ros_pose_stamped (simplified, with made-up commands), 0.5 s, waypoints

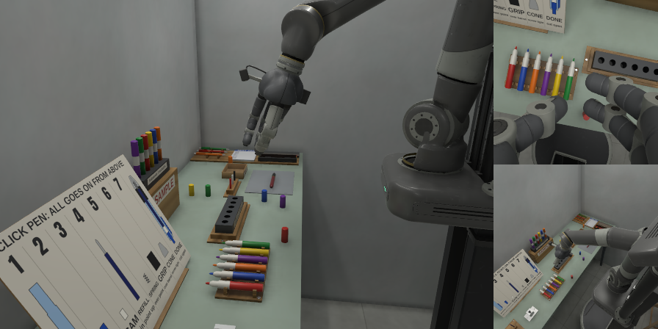R 461 142 285, 33 9 -94, 26 -97 0, 17, tips 0 -21 175, 30 19 178, 0 19 178, -30 125 157. Base. Camera 274 982 522, 24 -92 -32, -97 -25 -1
pose: {position: {x: 0.4612, y: 0.1416, z: 0.2855}, orientation: {x: -0.976, y: -0.130, z: -0.173, w: 0.021}}
gripper: {position: 0.0166}
thumb: {thumb_x: 0.0000, thumb_y: -0.0212, thumb_z: 0.1755}
index: {index_x: 0.0303, index_y: 0.0187, index_z: 0.1778}
middle: {middle_x: 0.0000, middle_y: 0.0187, middle_z: 0.1778}
ring: {ring_x: -0.0303, ring_y: 0.1247, ring_z: 0.1569}
base: {forward: 0.0000, left: 0.0000, turn_left: 0.000}

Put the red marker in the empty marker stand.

pose: {position: {x: 0.4609, y: 0.1414, z: 0.2857}, orientation: {x: -0.976, y: -0.130, z: -0.173, w: 0.022}}
gripper: {position: 0.0164}
thumb: {thumb_x: 0.0000, thumb_y: -0.0208, thumb_z: 0.1754}
index: {index_x: 0.0303, index_y: 0.0188, index_z: 0.1778}
middle: {middle_x: 0.0000, middle_y: 0.0188, middle_z: 0.1778}
ring: {ring_x: -0.0303, ring_y: 0.1248, ring_z: 0.1568}
base: {forward: 0.0067, left: 0.0003, turn_left: 0.098}
